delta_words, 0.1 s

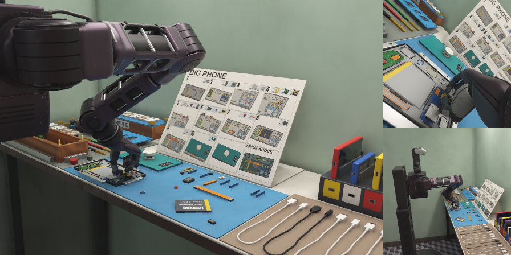R -166 377 992, 0 100 -1, 67 0 74, 2, tips 15 28 91, 16 48 92, 6 37 55, -8 35 48, -18 34 44. Base. Camera 387, 1 24 97, 100 -3 0

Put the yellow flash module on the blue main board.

R down 2 tipaway 0 close 2t501505498i501496498m500500500r500500500l500500501 B500500500
